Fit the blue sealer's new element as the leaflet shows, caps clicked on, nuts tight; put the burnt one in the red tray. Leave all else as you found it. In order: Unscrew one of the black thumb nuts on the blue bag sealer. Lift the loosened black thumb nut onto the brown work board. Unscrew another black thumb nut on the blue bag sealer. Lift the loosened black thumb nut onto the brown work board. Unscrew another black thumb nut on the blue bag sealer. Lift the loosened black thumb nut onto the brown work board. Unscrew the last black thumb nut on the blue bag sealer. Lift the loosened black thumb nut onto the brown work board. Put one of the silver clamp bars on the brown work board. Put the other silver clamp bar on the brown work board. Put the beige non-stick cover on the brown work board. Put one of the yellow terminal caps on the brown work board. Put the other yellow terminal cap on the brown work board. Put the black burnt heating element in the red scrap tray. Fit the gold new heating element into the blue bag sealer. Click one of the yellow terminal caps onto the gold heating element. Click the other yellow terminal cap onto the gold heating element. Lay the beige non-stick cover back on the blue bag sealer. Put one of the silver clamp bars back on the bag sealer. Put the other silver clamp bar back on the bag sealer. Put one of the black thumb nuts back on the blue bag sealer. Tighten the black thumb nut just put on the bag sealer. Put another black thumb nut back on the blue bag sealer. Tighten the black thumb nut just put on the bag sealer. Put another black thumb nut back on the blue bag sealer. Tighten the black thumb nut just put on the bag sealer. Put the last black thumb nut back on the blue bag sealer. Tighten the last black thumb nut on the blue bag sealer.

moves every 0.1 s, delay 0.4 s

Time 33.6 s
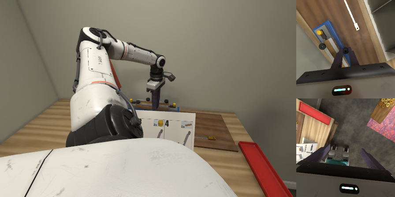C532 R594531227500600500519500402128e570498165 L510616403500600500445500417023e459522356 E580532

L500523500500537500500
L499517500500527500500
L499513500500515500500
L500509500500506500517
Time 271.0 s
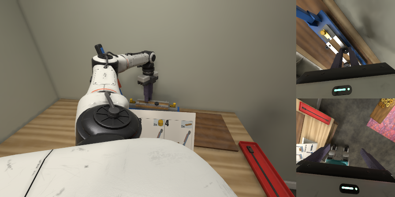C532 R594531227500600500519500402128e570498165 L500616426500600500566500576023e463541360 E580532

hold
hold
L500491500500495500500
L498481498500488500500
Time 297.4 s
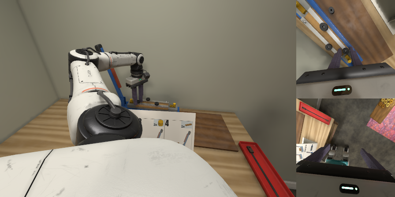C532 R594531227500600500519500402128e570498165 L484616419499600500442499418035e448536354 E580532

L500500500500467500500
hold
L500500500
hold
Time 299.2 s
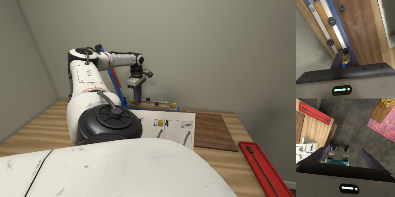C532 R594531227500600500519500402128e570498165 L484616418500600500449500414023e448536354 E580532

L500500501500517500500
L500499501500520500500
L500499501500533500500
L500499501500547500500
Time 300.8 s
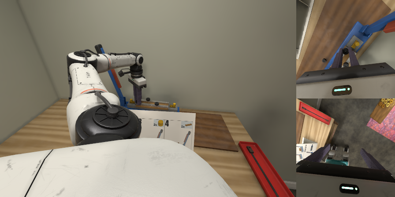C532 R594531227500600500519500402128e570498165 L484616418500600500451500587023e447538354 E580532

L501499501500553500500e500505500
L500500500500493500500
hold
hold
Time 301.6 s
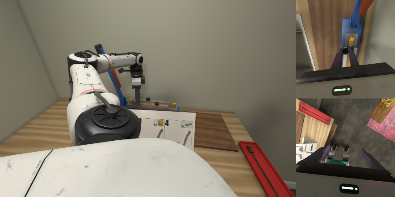C532 R594531227500600500519500402128e570498165 L484616418500600499494501600023e447538354 E580532

L500500500500526500500
hold
L500500500500503500500
hold
hold
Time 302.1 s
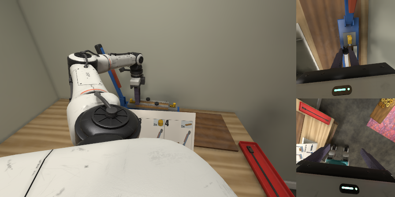C532 R594531227500600500519500402128e570498165 L484616418500600500518501598023e447538354 E580532

L500500500500502500517
hold
hold
hold
hold
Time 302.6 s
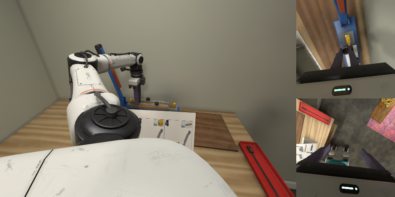C532 R594531227500600500519500402128e570498165 L484616418500600500526500597023e447538354 E580532

hold
hold
hold
L500488499500497500500
L502478496500492500500
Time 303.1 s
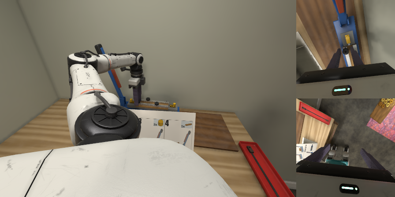C532 R594531227500600500519500402128e570498165 L484616418500600500527500596040e447538354 E580532

L510483483500478500500
L521494469500465500500
L530508461500458500500
L536518460499456500500
L544523469499454499500
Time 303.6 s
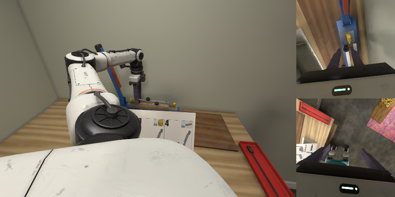C532 R594531227500600500519500402128e570498165 L485610417500600500517500599040e446537353 E580532

L552525481500453499500
L553526491499455500500
L550526498499458500500
L533525500500466499500
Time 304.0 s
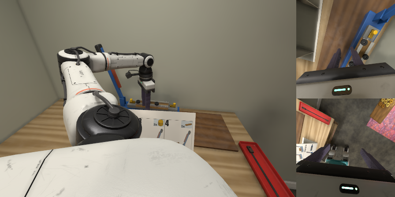C532 R594531227500600500519500402128e570498165 L499615401500600500455500589040e443535351 E580532

L515522500501476499500
L504513501500488499500
L501505500500497499500
hold
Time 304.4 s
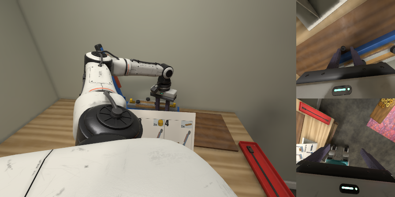C532 R594531227500600500519500402128e570498165 L521626397500600500410500543040e458539359 E580532

L499499500500500500500
hold
hold
hold
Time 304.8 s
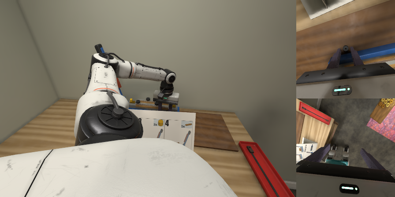C532 R594531227500600500519500402128e570498165 L523631397500600500404500528040e462540360 E580532

L500509500
L500517501
L500519501
L499517500
L500510499
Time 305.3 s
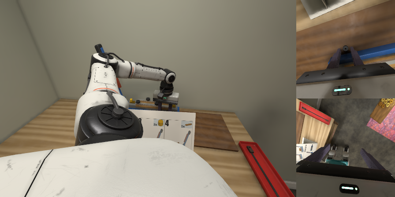C532 R594531227500600500519500402128e570498165 L523631397500600500404500528040e462540360 E580532

L500503500
hold
L500500500500500501473
hold
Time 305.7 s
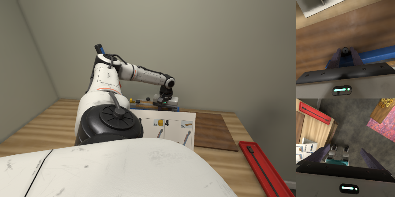C532 R594531227500600500519500402128e570498165 L523639398500600500404500528040e464541361 E580532

hold
hold
hold
hold
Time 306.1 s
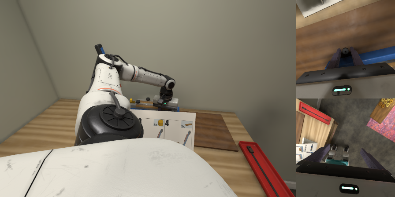C532 R594531227500600500519500402128e570498165 L523639397500600500404500528040e465542361 E580532

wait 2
L500491500500492499500
L500482500500482499500
L500474500500469500500
L500468500500457501500
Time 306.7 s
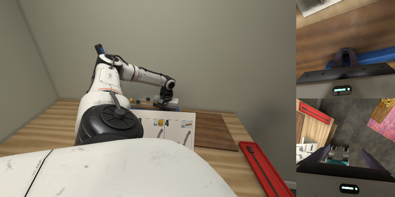C532 R594531227500600500519500402128e570498165 L523639398499600500404500528023e465542361 E580532

L500465502500451500500e492499498
L502464505500449500500e496502499
L503467512500448500500
L504471519500448500500
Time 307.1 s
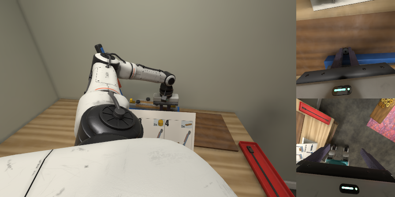C532 R594531227500600500519500402128e570498165 L523632397500600500400500500023e462540360 E580532

L506476525500448500500
L507481530500448500500
L507486533501448500500
L507490532501451500500
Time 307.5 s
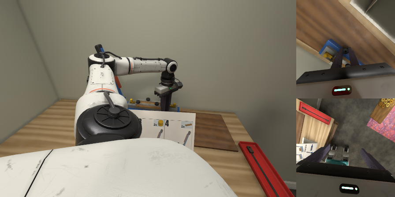C532 R594531227500600500519500402128e570498165 L524617400500600500428500430023e461540360 E580532

L506498525501460500500
L503506516501470501500
L501510508502483501500
L500510503
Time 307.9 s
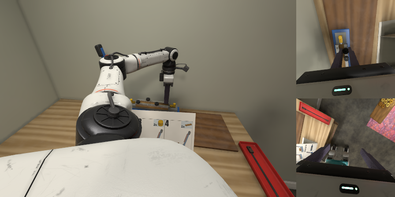C532 R594531227500600500519500402128e570498165 L526608413500600499500499400023e471543362 E580532

L500506501
hold
hold
hold
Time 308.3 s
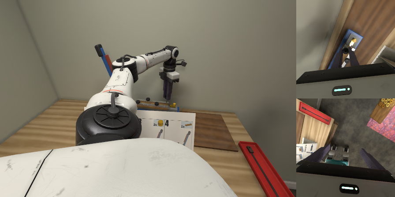C532 R594531227500600500519500402128e570498165 L528609420500600500546500411023e479545363 E580532

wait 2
L501502500499502499500
L501504501
L500504501500501500500
L500504500
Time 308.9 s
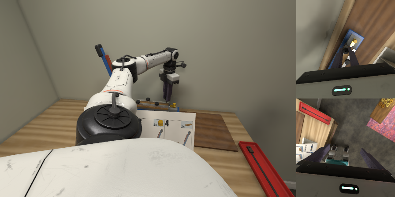C532 R594531227500600500519500402128e570498165 L528611421500600500546501411023e479545363 E580532

L500504499
L500504500
L500504500
L501505500
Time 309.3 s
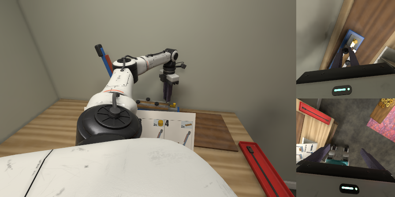C532 R594531227500600500519500402128e570498165 L528612421500600500544500410023e480545363 E580532

L500505500
hold
L501501500
hold
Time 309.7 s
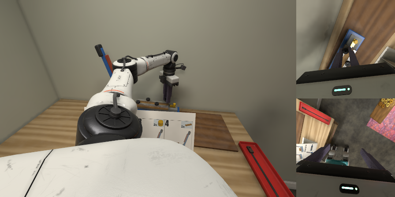C532 R594531227500600500519500402128e570498165 L528614421500600500544500410023e479546363 E580532

hold
L501501500500523500500
L501501500500547500500
L501501500500555500500
L501501500500555500500
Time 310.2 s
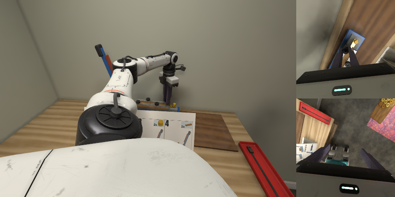C532 R594531227500600500519500402128e570498165 L528615421500600500544500410023e479546363 E580532

L501501500500555500500
L501501500500555500500
L501501500500556500500
L501501500500556499500
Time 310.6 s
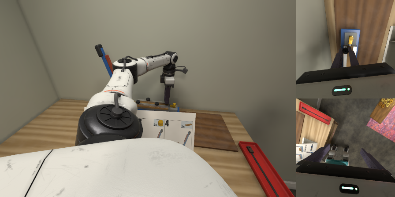C532 R594531227500600500519500402128e570498165 L528615421500600500480500402023e480546363 E580532

L501501500500555499500
L501501500500555500500
L501501500500555500500
L501501500500555499500
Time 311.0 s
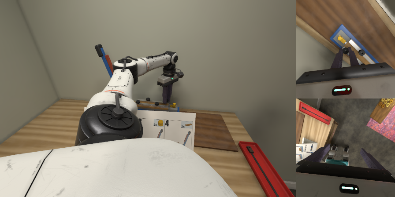C532 R594531227500600500519500402128e570498165 L528615421500600500419500441023e480546363 E580532

L501501500500555499500
L501501500500555500500
L501501500500555499500
L501501500500555499500
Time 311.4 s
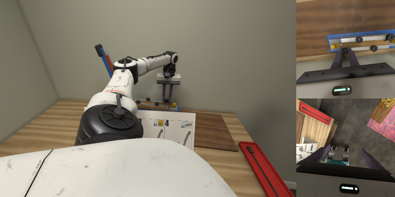C532 R594531227500600500519500402128e570498165 L528615421500600500402500521023e480546364 E580532

L501501500500554500500
L501501500500554499500
L501501500500555499500
L501501500500555500500
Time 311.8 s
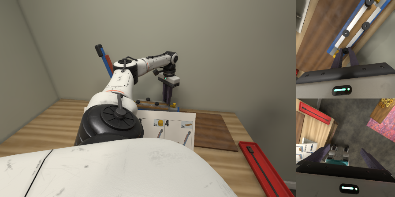C532 R594531227500600500519500402128e570498165 L528615421500600500451500587023e480546364 E580532

Re500500500 L501501500500555500500e500496500
L501501500500551499511
L501501500500533499500
L501501500500512500500
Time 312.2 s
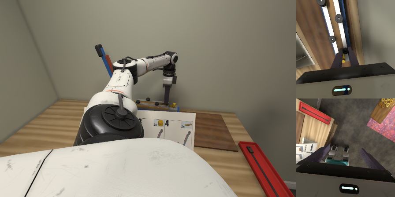C532 R594531227500600500519500402128e570498165 L528615421500600500532500595023e479546363 E580532

hold
hold
hold
L499500501500495500500
